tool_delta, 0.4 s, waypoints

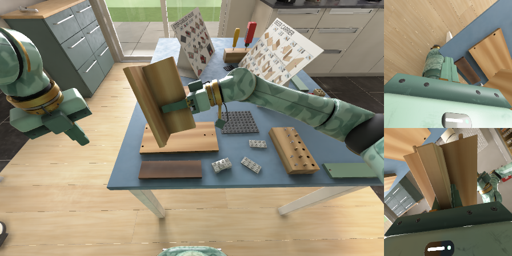R -70 281 313, -95 31 -4, -10 -42 -90, 15. L -279 301 213, 0 100 1, 78 -1 63, 0. Base. Head 0 50. Camera 481, 0 77 64, 100 0 0

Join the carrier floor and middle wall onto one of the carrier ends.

R486478575493472456485 L500500500500500500501 B500500500
